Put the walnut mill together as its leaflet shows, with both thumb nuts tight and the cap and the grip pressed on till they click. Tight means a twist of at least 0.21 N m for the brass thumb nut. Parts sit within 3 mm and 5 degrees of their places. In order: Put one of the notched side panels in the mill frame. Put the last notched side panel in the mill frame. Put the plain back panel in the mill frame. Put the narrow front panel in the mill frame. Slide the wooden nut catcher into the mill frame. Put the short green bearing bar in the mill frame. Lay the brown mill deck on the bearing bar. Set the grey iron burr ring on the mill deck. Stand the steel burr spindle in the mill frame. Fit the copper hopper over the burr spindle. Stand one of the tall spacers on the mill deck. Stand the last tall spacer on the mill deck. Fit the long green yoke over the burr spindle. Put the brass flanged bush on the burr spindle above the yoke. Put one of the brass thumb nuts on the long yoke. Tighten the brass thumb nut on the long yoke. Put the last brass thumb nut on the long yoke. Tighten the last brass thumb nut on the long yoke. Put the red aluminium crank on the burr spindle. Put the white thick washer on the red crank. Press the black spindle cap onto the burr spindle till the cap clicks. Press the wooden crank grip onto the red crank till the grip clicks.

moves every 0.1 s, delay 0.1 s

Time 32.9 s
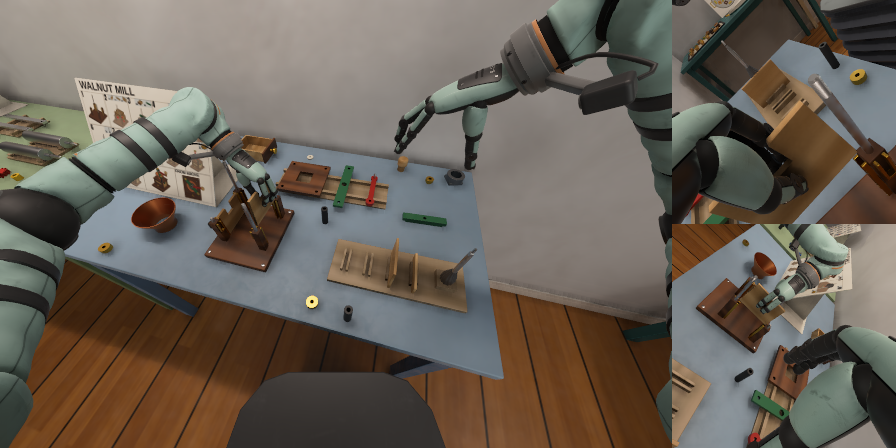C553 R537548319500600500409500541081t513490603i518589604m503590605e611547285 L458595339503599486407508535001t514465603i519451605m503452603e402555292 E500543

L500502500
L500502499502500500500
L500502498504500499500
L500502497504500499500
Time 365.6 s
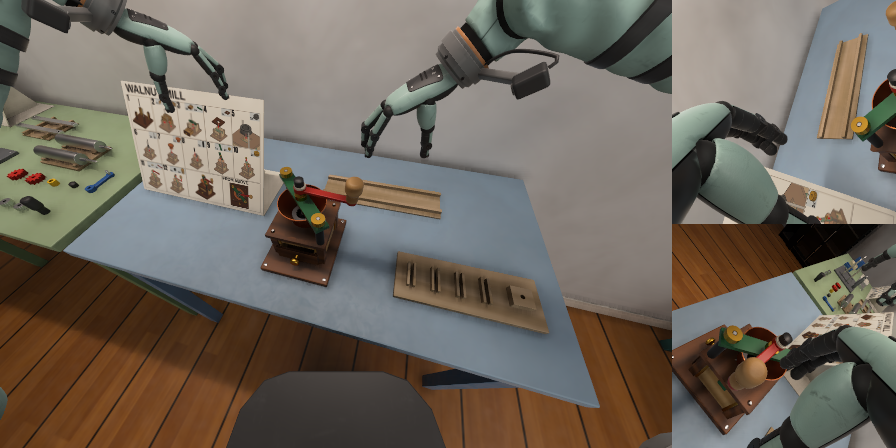C553 R525552326501600499400501509075t512495605i518583606m504583605e606521285 L443542348500600500418499443075t513504604i518417605m504417605e394541286 E500543

hold
hold
hold
hold
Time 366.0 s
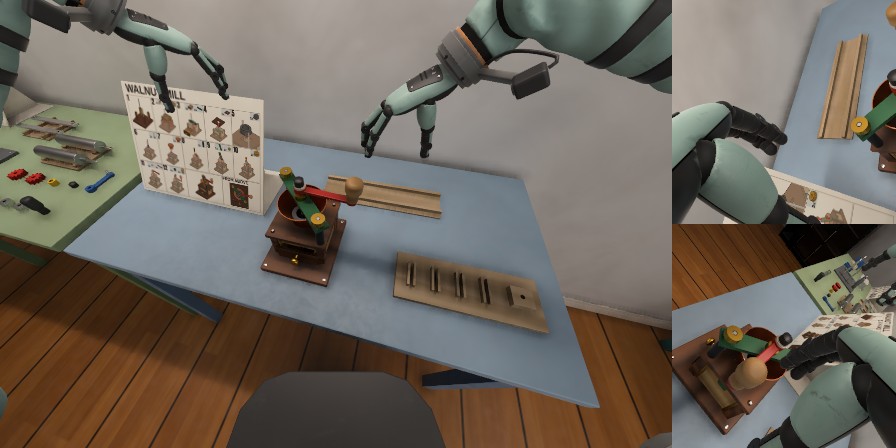C553 R525552326501600499400501509075t512495605i518583606m504583605e606521285 L443542348500600500418499443075t513504604i518417605m504417605e394541286 E500543

done
